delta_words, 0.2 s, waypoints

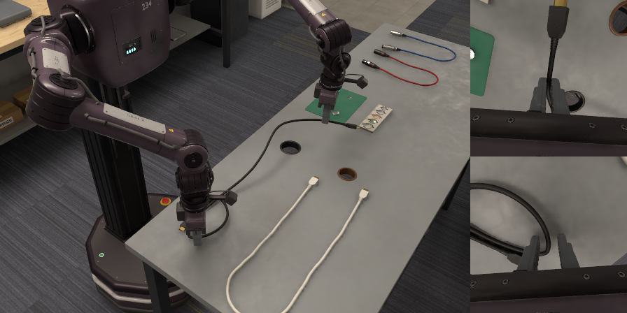R -94 936 748, 0 100 0, 6 0 -100, 26. L 283 864 1150, 0 100 0, -32 0 -95, 6. Base. Camera 956, 0 66 75, 100 0 0

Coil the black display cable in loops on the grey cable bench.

R up 6 away 1 cw 1 L right 0 close 6 B500500500
